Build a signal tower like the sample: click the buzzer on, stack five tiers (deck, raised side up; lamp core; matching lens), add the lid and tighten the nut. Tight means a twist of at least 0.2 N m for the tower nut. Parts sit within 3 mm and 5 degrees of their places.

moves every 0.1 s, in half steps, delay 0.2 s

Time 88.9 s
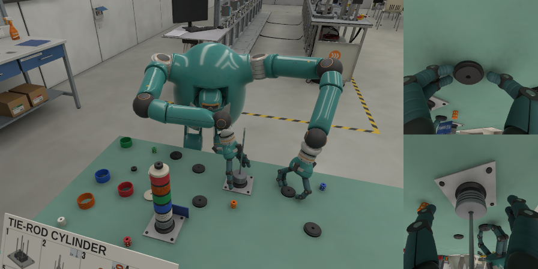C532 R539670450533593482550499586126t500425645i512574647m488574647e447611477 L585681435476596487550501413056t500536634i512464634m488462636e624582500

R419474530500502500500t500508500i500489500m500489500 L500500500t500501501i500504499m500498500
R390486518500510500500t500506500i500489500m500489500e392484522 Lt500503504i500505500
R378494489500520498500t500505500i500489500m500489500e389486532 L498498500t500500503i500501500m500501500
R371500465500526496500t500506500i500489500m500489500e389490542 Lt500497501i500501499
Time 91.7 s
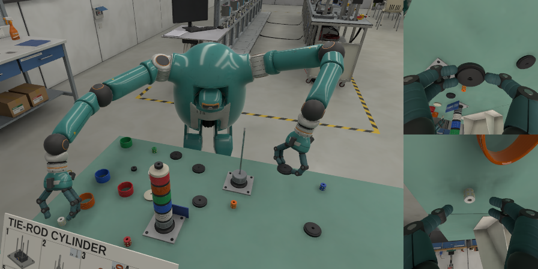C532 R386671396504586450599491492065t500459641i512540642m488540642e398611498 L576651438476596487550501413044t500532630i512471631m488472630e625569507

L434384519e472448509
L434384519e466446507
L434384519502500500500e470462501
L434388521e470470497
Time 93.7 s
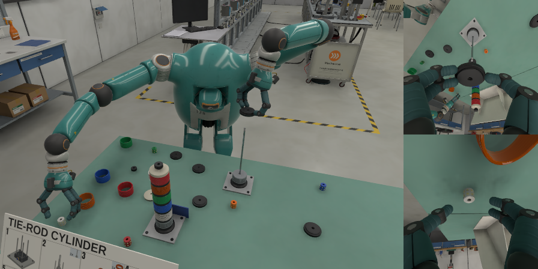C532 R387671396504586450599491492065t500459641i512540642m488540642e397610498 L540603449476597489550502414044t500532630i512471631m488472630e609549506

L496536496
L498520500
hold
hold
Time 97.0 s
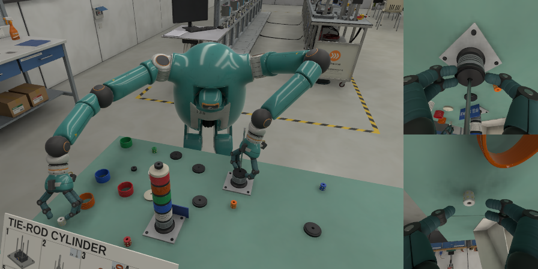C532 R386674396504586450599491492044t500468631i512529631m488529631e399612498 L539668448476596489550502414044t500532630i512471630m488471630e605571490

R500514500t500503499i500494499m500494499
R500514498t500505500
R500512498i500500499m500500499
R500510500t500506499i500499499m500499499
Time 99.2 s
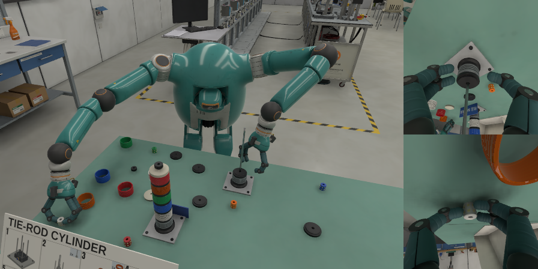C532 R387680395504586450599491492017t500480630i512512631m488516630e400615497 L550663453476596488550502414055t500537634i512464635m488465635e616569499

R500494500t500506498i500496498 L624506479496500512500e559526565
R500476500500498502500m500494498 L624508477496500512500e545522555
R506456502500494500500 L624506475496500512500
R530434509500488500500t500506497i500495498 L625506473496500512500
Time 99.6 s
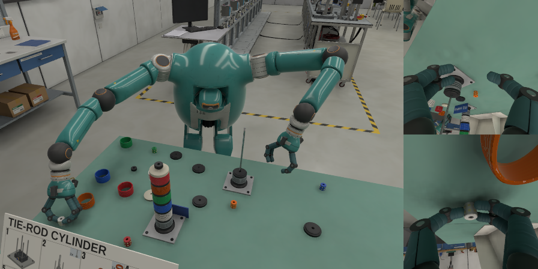C532 R387680396504586450599491492015t500482629i512513630m488515630e400615497 L577663451468594487550505414055t500537634i512464635m488465635e633575514

R562430521502480500500 L624510475496500512500
R591434530502476500500 L616512478496500512500
R609446538502476500500m500494497 L604520480496500512500
R617452540502476500500 L570532485496500510500
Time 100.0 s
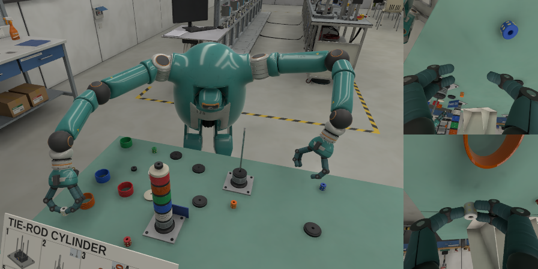C532 R396665399508587451600492503015t500482630i512513631m488515631e392605503 L607665444458589484550508414055t500537634i512464635m488465635e640582522

R619452539502476500500 L536536491496500506500
R619452539504476500500e498468504 L512524498
R617452538504476500500
R619452537502474498500
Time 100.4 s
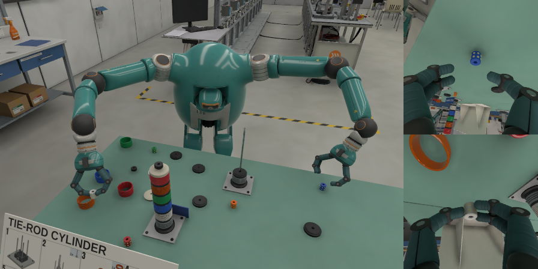C532 R421654408516587454598493521015t500482630i512513631m488515630e389598506 L620671442452586482550509414055t500537634i512464635m488465635e640588519

R621452539502474498500 L500500500
R617452540502476500500
R617452538502476500500
R619452537504476500500
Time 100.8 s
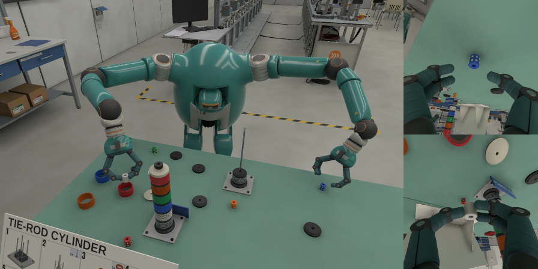C532 R444645416523588458593493536015t500482630i512513631m488515630e391595504 L620671442453586482550509414055t500537634i512464635m488465635e640588519

R619452537504476500500e543476463
R619450539502476500500
R617452538502476500500
R619454539502476500500
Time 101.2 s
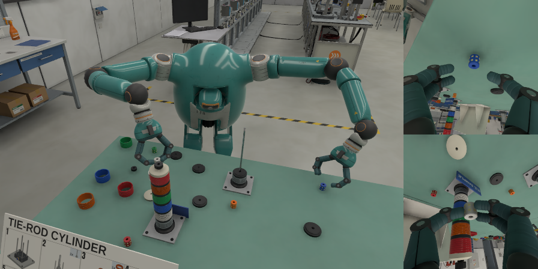C532 R473633425530589465584493554015t500482630i512513631m488515630e401590495 L620671442453586482550509414055t500537634i512464635m488465635e640587519

R617450538502476500500
R619450539502476500500
R619452539502476500500
R617452538502476500500
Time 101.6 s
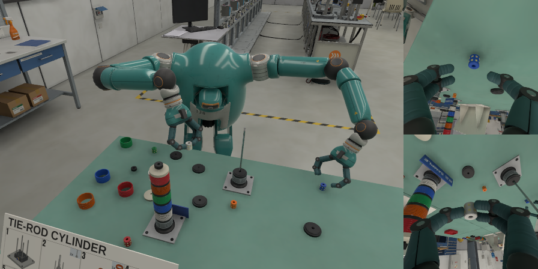C532 R495624433535589471574492566015t500482630i512513631m488515630e412587488 L620671442453586482550509414055t500537634i512464635m488465635e640587519

R617452538502476500500
R615456538500478500500
R607464536500478500500
R585478528500482500500
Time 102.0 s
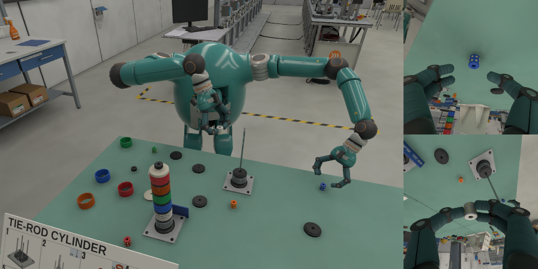C532 R521614442539590479561492579015t500482630i512513631m488515630e431582481 L620671442453586482550509414055t500537634i512464635m488465635e640587519

R558490519500488500500
R528498509
hold
hold
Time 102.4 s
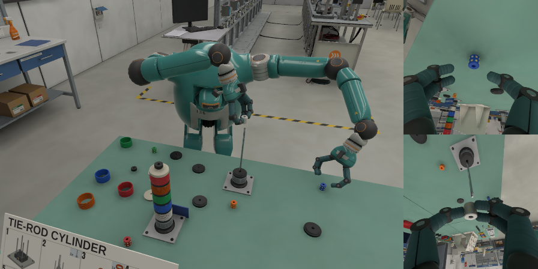C532 R540608449541590485550492586015t500482630i512513631m488515630e448579479 L620671442453586482550509414055t500537634i512464635m488465635e640587519

hold
hold
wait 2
R498518502500500502500
R498536504498500504500
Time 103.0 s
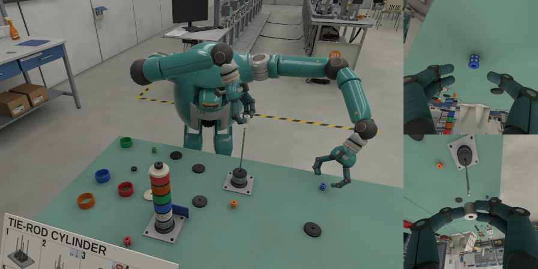C532 R540608449541590485550492586015t500482630i512513631m488515630e448579479 L620671442453586482550509414055t500537634i512464635m488465635e640587519

R498538502
R498530500
R500540500e496514496
R500556500e492522496
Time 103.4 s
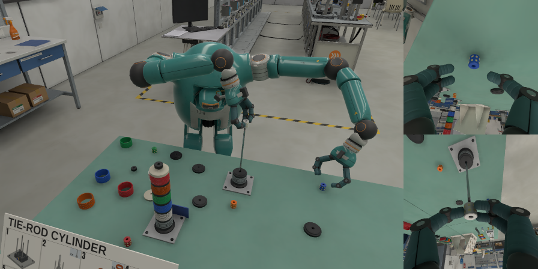C532 R540615449540590484550493586015t500482630i512513631m488515630e447582478 L620671442453586482550509414055t500537634i512464635m488465635e640587519

R500576500
R500590500
R500602500
R500600500
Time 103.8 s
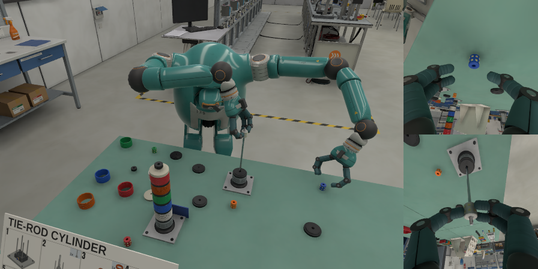C532 R540628449540590484550493586015t500482630i512513631m488515630e445589477 L620671442453586482550509414055t500537634i512464635m488465635e640587519

R500598500
R500596500
R500582500
R498566500
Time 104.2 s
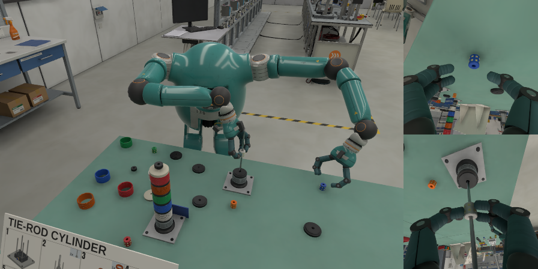C532 R540647449540590484550493586015t500482630i512513631m488515630e444598477 L620671442453586482550509414055t500537634i512464635m488465635e640587519

R500546500
R500530500500500502500
R500514500
R500504500
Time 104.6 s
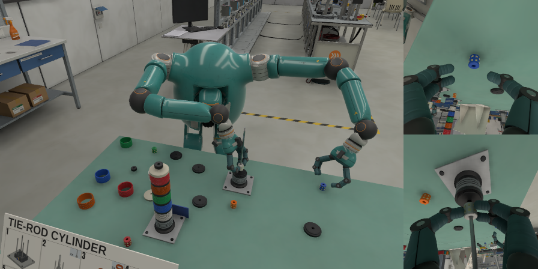C532 R540662449540590484550493586015t500482630i512513631m488515630e444607477 L620671442453586482550509414055t500537634i512464635m488465635e640587519

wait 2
Rt500503499i500498499m500497499
R500500500t500500501i500499500m500499500
Rt500498500i500502500m500501500
R498498500t500497500i500503500m500503500
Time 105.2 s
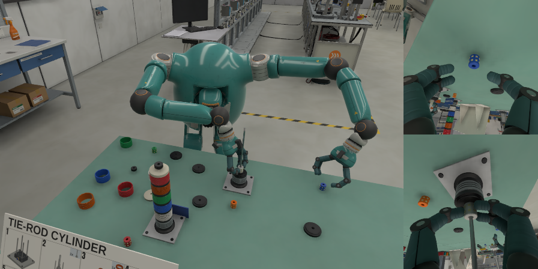C532 R540664449539591484550493586015t500482630i512513631m488515630e444607477 L620671442453586482550509414055t500537634i512464635m488465635e640587519

R486486508t500496499i500505500m500504500
R468472517t500493500i500510500m500508500
R437470529t500486502i500517501m500515501e430474509
R405478538t500485507i500520508m500519508e400478520
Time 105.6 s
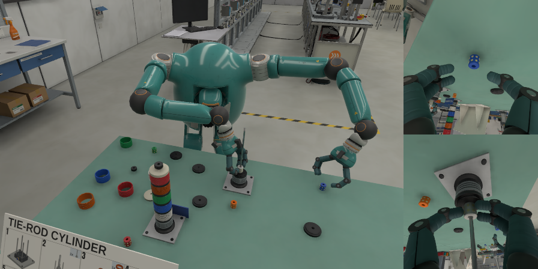C532 R539663450539591484551493586021t500479630i512516631m488518631e443607477 L620672442453586482550509414055t500537634i512464635m488465635e640587519

R383488529t500488507e383484533
R368494513500498500500m500508505e377486547
R364496503
R364496499498500500500
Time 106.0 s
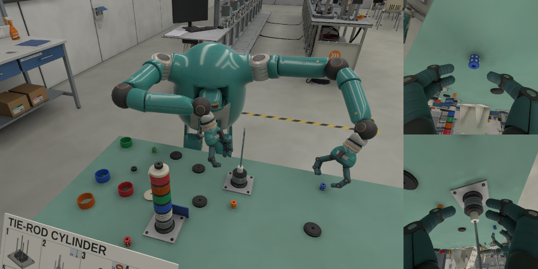C532 R517658456539590483550494586058t500462636i512537638m488537638e417602484 L620672442453586482550509414055t500537634i512464635m488465635e640588519

R364498499498500502500
R366496499
R366498499e416472588
R368502499498498500500e426468592
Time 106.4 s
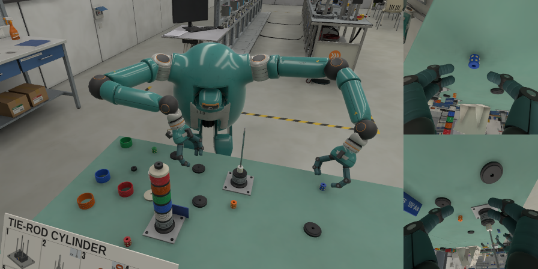C532 R487657456539590482550496586060t500461638i512538639m488538638e394598501 L620671442453586482550509414055t500537634i512464635m488465635e640588519

R376520501 Le498496500
R394538500498500502500
R436548499498500502500
R474550499
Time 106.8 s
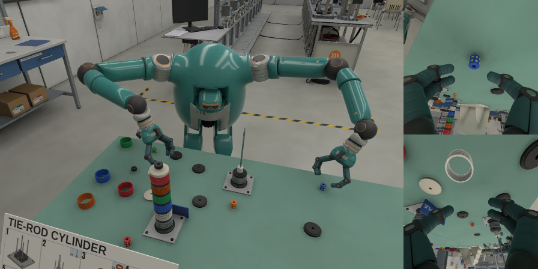C532 R462658456540590481549497587060t500461637i512538639m488538638e383594515 L620671442453586482550509414055t500537634i512464635m488465635e640587519

R494530500
R498512500
hold
hold
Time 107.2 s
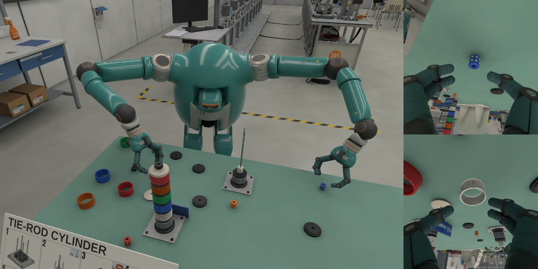C532 R454667456539590480549498587060t500461637i512538639m488538638e380595520 L620672442453586482550509414055t500537634i512464635m488465635e640587519

R504514504
R508528508
R506540506
R502542502
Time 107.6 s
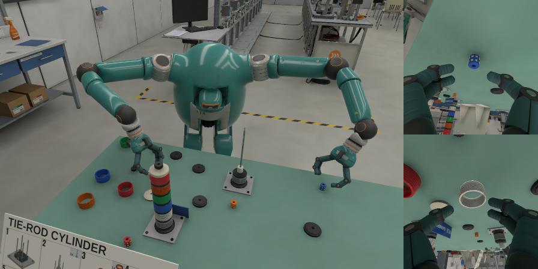C532 R454669456539590480550498587060t500461637i512538639m488538638e380596519 L620671442453586482550509414055t500537634i512464635m488465635e640587519

R500536500
R500526500
R500512500
hold
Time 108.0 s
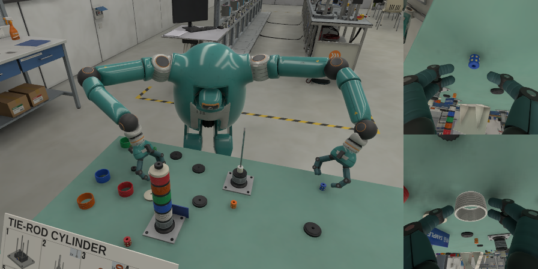C532 R455677457539590480550498587060t500461637i512538639m488538638e381600518 L620671442453586482550509414055t500537634i512464635m488465635e640587519

hold
R498506500t500505495i500492492m500492492
R498508500t500512492i500488492m500488492
R500508500m500490494
R502504500498500500500t500502501i500503502m500501502
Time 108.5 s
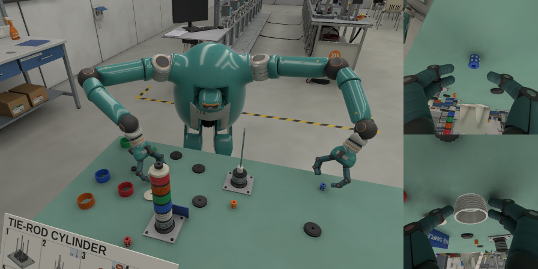C532 R454679457539590480550498587052t500464635i512533634m488533635e381601518 L620671442453586482550509414055t500537634i512464635m488465635e640587519

Rt500501504i500502503m500499502
Rt500505503i500499502m500496501
R500500500t500506500m500494499
R500496500t500507497i500496497m500493496
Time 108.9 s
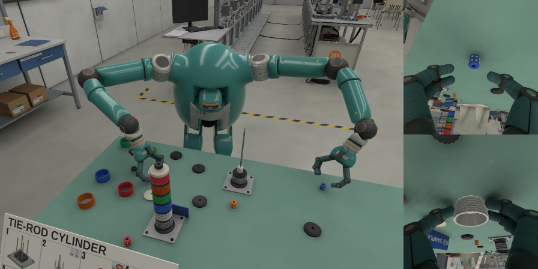C532 R455679456539590479550498587051t500465634i512531633m488534634e381601518 L620671442453586482550509414055t500537634i512464635m488465635e640587519

R500478500t500507496
R504452500i500496497
R524422497
R550402495
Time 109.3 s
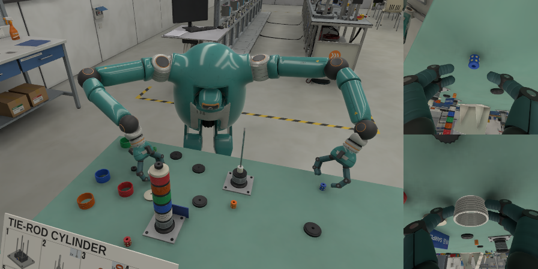C532 R455676457539590479550498587049t500466635i512530632m488533633e381599519 L620671442453586482550509414055t500537634i512464635m488465635e640587519

R574396492e525472461
R588400490e539474445
R596402490502500502500
R596402490
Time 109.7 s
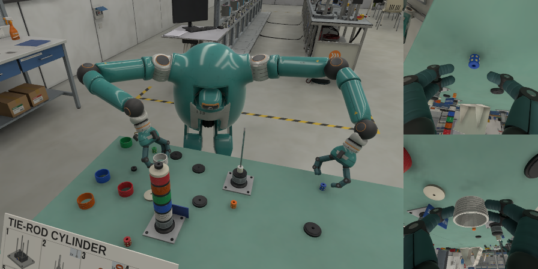C532 R466655456539590479549499587049t500466634i512530631m488533632e386593511 L620672442453586482550509414055t500537634i512464635m488465635e640587519

R596406492
R596402490
R596402490e579458442
R596404492e585448450
